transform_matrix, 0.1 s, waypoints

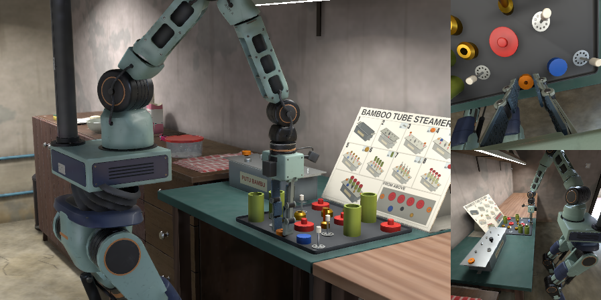R 315 -272 815, 0 0 -100, 0 -100 0, 30. Base. Camera -650 -1540 1283, 53 83 -17, 84 -54 -1
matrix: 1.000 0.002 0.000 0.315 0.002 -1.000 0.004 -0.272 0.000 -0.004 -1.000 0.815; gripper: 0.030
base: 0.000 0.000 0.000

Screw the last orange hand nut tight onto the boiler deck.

matrix: 0.995 0.104 0.000 0.324 0.104 -0.995 0.004 -0.263 0.001 -0.004 -1.000 0.849; gripper: 0.024
